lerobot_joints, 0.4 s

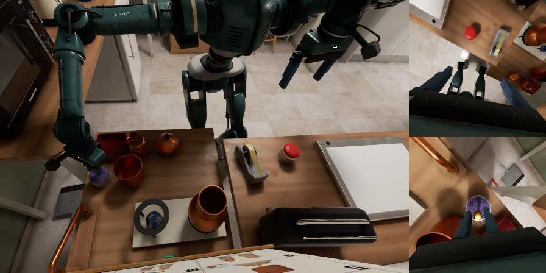R joints 56 95 -83 85 90 -57 37, 322 -634 87, 9 -10 -99, -71 -70 1, 27. L joints 122 11 -93 82 -59 97 -107, 416 -11 420, 0 0 -100, 0 -100 0, 110. Torso joints 403. Base. Camera 688 -442 732, -48 29 -83, 37 92 10
{"right_j1.pos": 56.2, "right_j2.pos": 95.3, "right_j3.pos": -83.3, "right_j4.pos": 85.0, "right_j5.pos": 90.0, "right_j6.pos": -57.5, "right_j7.pos": 36.6, "right_grip.pos": 25, "left_j1.pos": 122.5, "left_j2.pos": 10.6, "left_j3.pos": -93.5, "left_j4.pos": 82.3, "left_j5.pos": -58.7, "left_j6.pos": 96.7, "left_j7.pos": -107.5, "left_grip.pos": 100, "t1.pos": 403.1, "forward.pos": 0.0, "left.pos": 0.0, "turn_left.pos": 0.0}

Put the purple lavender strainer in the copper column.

{"right_j1.pos": 56.2, "right_j2.pos": 95.3, "right_j3.pos": -83.3, "right_j4.pos": 85.0, "right_j5.pos": 90.0, "right_j6.pos": -57.5, "right_j7.pos": 36.6, "right_grip.pos": 9, "left_j1.pos": 122.5, "left_j2.pos": 10.6, "left_j3.pos": -93.5, "left_j4.pos": 82.2, "left_j5.pos": -58.7, "left_j6.pos": 96.7, "left_j7.pos": -107.5, "left_grip.pos": 100, "t1.pos": 403.1, "forward.pos": -0.1, "left.pos": -0.1, "turn_left.pos": 0.0}
